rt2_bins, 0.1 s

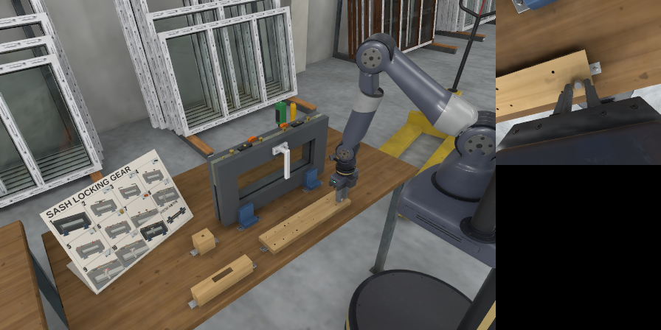R 390 126 775, 0 0 -100, 0 -100 0, 25. Base. Camera -202 961 1629, 68 -46 -57, -60 -80 -6

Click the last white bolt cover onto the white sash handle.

0 128 127 128 128 128 128 255 128 128 128
